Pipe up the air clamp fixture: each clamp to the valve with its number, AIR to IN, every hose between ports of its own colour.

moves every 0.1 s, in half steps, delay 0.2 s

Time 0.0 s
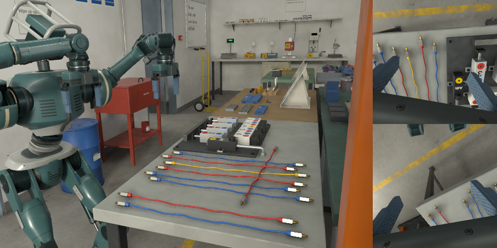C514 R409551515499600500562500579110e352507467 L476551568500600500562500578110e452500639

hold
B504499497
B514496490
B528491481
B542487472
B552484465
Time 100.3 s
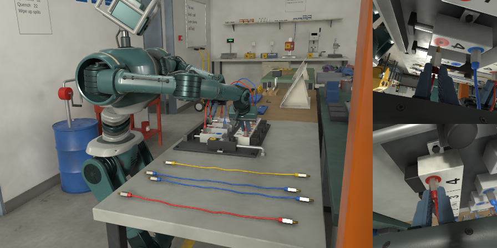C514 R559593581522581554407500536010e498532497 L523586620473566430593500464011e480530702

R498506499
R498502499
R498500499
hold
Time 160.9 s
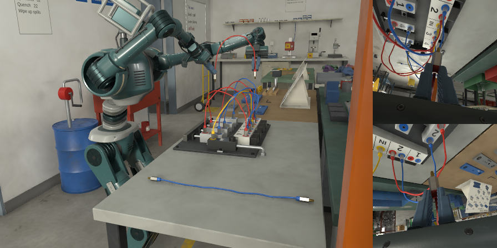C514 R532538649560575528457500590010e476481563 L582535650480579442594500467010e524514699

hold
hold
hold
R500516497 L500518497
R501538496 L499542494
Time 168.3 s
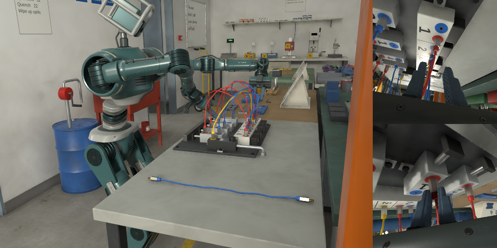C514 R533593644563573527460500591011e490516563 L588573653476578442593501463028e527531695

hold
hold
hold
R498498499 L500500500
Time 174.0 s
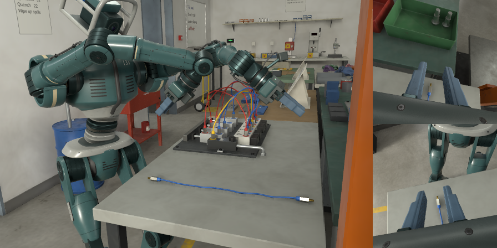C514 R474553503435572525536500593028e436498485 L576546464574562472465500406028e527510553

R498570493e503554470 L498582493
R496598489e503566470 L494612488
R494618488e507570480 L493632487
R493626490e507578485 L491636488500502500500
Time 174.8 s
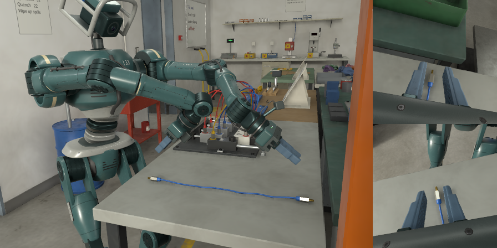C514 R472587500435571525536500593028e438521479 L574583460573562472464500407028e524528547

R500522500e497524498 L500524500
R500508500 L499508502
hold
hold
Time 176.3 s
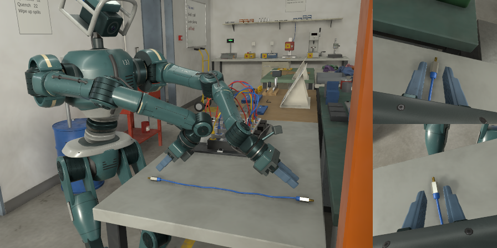C514 R472600500435572525536500593028e438531479 L574598459573562472464500407028e521537544

R494542501 L505542496
R498528499 L501528498
R500516500e494518501 L500514500
R500508500500500500472e494516498 L500508500500500500472
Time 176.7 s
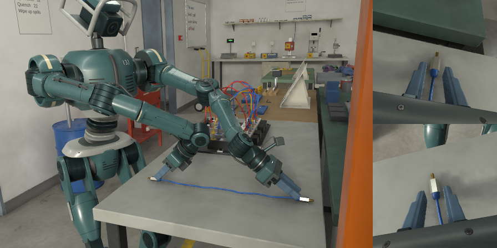C514 R470609500435572525536500593028e438537480 L575607458573562471463501407028e516544540

hold
hold
hold
hold
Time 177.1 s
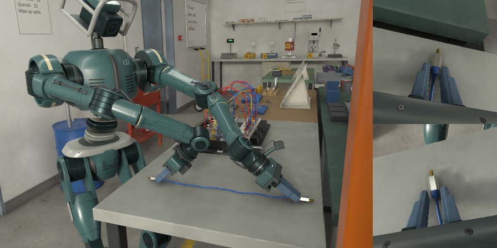C514 R470611500435572525536500593015e438540480 L575609458574561471463500407013e515546540

hold
hold
hold
hold
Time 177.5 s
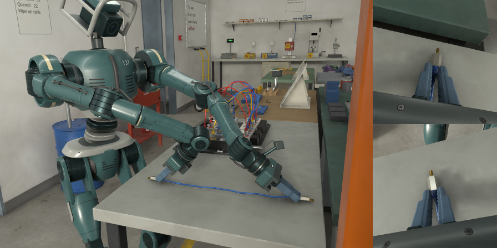C514 R470611500435572526536500593010e438540480 L575609458573561471463500407011e515546540

hold
R500502500
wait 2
R502488501498500499500 L497484500499498502500
R504468501498500496500 L496464502499496504500
R508436499495498484500 L495432506497490518500
R511410499493496470500 L490406513494484534500
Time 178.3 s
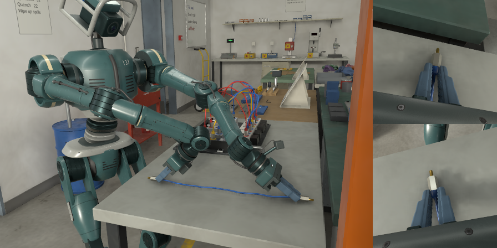C514 R470610500435572525536500593011e438539480 L575608458573562472464500407011e516545540

R514390498490496460500 L485386519492478547500
R516382499490494454500e445384453 L479382524491474554500
R517378501489492451500e440386464 L473380529490472556500
R517378501488492450500e435398473 L466382537490470556500
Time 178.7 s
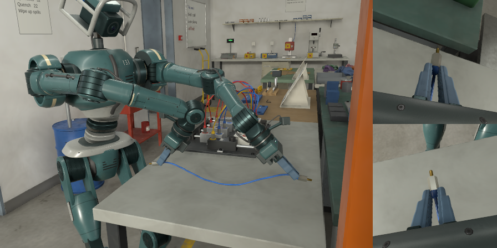C514 R473593500450585520534498594011e431522470 L573590461562575476475490404011e523532545

R518378499488494450500e433410479 L460380542492472557500
R520378500489494449500e433420486 L455382546492472557500
R524378501489492449500e434426495 L454390550490472556500
R532382504487492447500 L456406554490472556500
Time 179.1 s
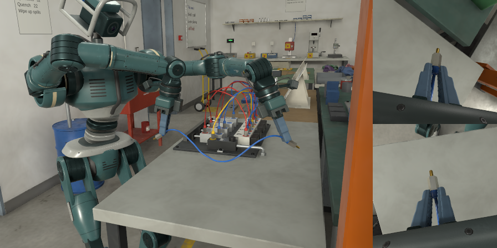C514 R477567500484598509528495596011e418499464 L566564468532593481502479402011e527519550

R551396512486492446500 L467426560491472558500
R575416517485492443500 L479448564492470557500
R602444525487492445500 L495472572492470557500
R620468531487492447500 L506490575492472557500
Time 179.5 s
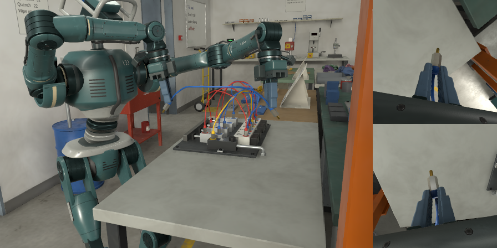C514 R484542501523597500520495598011e406486464 L557543480497597477530479407011e530512558

R623484534488494450500e546496535 L512496577491474554500
R611492529490494454500e546498535 L514496574494476548500
R579494522493496467500 L516496555494482534500
R550498513496498479500 L517498531496490522500
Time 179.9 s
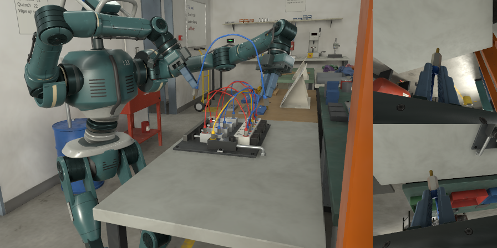C514 R508533507558581493514498599011e412484470 L557539495465588467555491417011e536516572

R524502505497498490500 L509500512499496512500
L503500502
hold
hold
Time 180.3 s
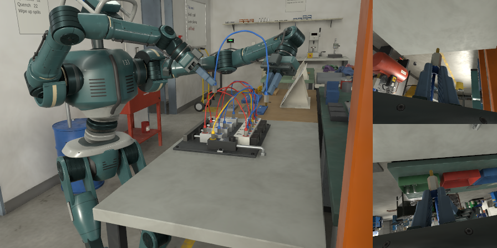C514 R520532510571569492511500599011e418484474 L560539504452579461563499422011e538519577

R501500498
hold
R500500500 B499501501
B498504504
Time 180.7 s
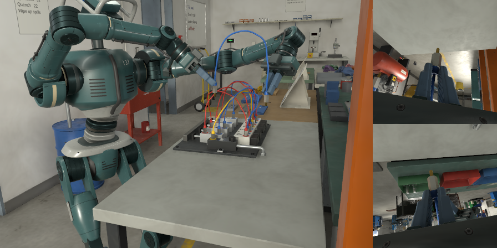C514 R520533510572569492511500599011e418484474 L560539504452579461563500422011e538519577

B497509510
B495513515
B492518520
B490522525
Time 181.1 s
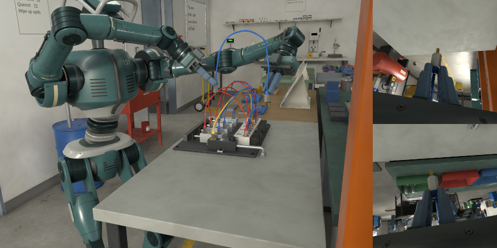C514 R521533513572569493509500600011e420484475 L562539507453579461564500423011e538519580

B488526529
B487529533
B485532536
B484534539
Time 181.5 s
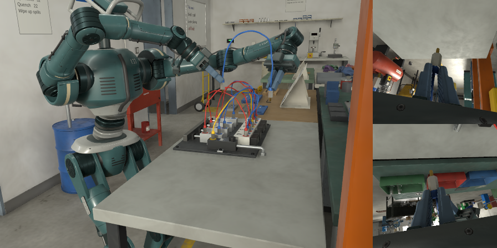C514 R529533530572570498502500600011e431484485 L570539527456579457569500428011e541519598

B483535541
B483536543
B483537543
B482538543
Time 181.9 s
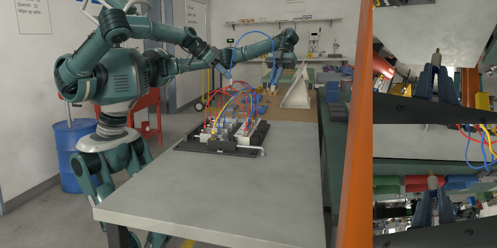C514 R539533558572570506491500600011e446484502 L580539560461579452577500436011e544519627

B482537542
B483536541
R498500499501500498500 B485534539
B486532537
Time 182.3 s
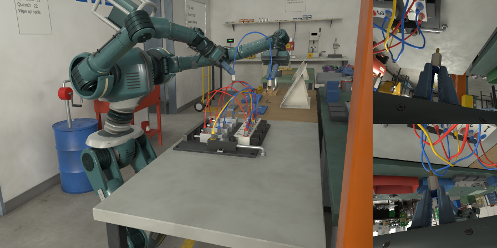C514 R547533591570570515478501598011e462484524 L587539598467579448585500447011e542519660

B487529533
B488525529
B490521525
B492517520
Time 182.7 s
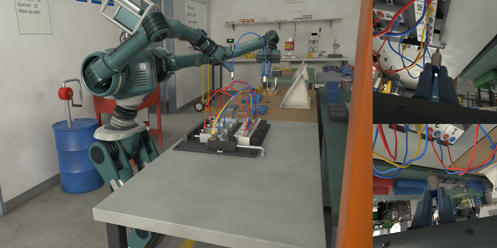C514 R550533620568569523468500595011e473484543 L589539631473579444590500456011e537519688

B494514515
B496509510
hold
hold
